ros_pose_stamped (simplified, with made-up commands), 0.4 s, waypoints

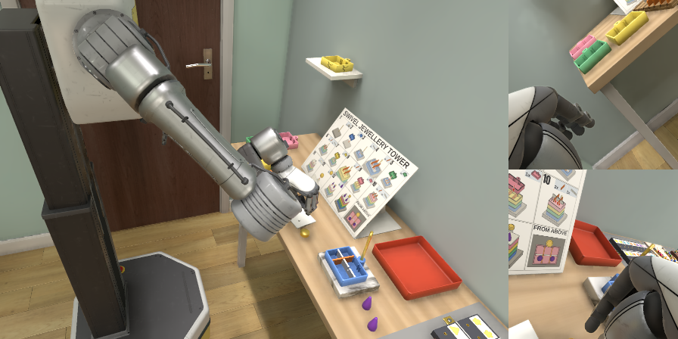R 526 -264 886, 8 -11 -99, 61 -78 13, 3, tips 16 36 134, 17 64 136, 7 47 80, -11 44 71. L 246 310 833, 13 5 -99, -99 5 -13, 104, tips 9 10 133, 25 -112 135, 7 -113 135, -11 -113 131. Base. Camera 101 -895 1550, 31 75 -58, 94 -33 6
right_pose: {position: {x: 0.5257, y: -0.2635, z: 0.8857}, orientation: {x: 0.944, y: 0.324, z: 0.021, w: 0.063}}
right_gripper: {position: 0.0033}
right_thumb: {thumb_x: 0.0162, thumb_y: 0.0362, thumb_z: 0.1343}
right_index: {index_x: 0.0169, index_y: 0.0643, index_z: 0.1356}
right_middle: {middle_x: 0.0070, middle_y: 0.0471, middle_z: 0.0798}
right_ring: {ring_x: -0.0107, ring_y: 0.0435, ring_z: 0.0710}
left_pose: {position: {x: 0.2455, y: 0.3102, z: 0.8327}, orientation: {x: -0.689, y: 0.722, z: -0.027, w: 0.064}}
left_gripper: {position: 0.1037}
left_thumb: {thumb_x: 0.0088, thumb_y: 0.0099, thumb_z: 0.1331}
left_index: {index_x: 0.0249, index_y: -0.1125, index_z: 0.1348}
left_middle: {middle_x: 0.0065, middle_y: -0.1126, middle_z: 0.1353}
left_ring: {ring_x: -0.0114, ring_y: -0.1132, ring_z: 0.1313}
base: {forward: 0.0000, left: 0.0000, turn_left: 0.000}

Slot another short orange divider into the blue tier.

right_pose: {position: {x: 0.5118, y: -0.1618, z: 0.8786}, orientation: {x: 0.848, y: 0.526, z: 0.033, w: 0.056}}
right_gripper: {position: 0.0025}
right_thumb: {thumb_x: 0.0163, thumb_y: 0.0361, thumb_z: 0.1343}
right_index: {index_x: 0.0168, index_y: 0.0642, index_z: 0.1356}
right_middle: {middle_x: 0.0070, middle_y: 0.0471, middle_z: 0.0799}
right_ring: {ring_x: -0.0107, ring_y: 0.0432, ring_z: 0.0705}
left_pose: {position: {x: 0.2455, y: 0.3102, z: 0.8328}, orientation: {x: -0.689, y: 0.722, z: -0.027, w: 0.064}}
base: {forward: 0.0001, left: 0.0000, turn_left: 0.000}
